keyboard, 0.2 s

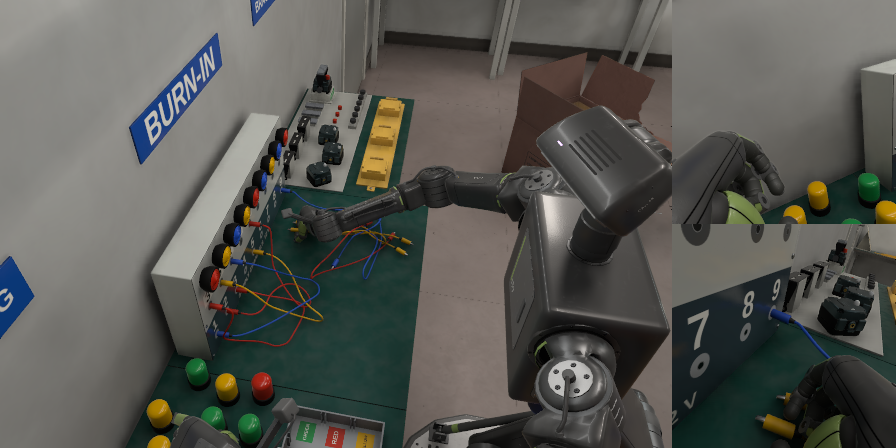R -107 1030 1102, -43 88 18, 7 -17 98, 9, tips 18 30 106, 17 65 108, 6 43 74, -10 40 67, -21 40 59. L -194 792 391, -12 83 54, 91 31 -27, 10, tips 18 -30 106, 18 -65 108, 6 -44 74, -10 -40 67, -21 -39 59. Base. Camera 1030, 0 67 74, 100 -1 0

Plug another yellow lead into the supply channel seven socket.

R> a1 s6 k1
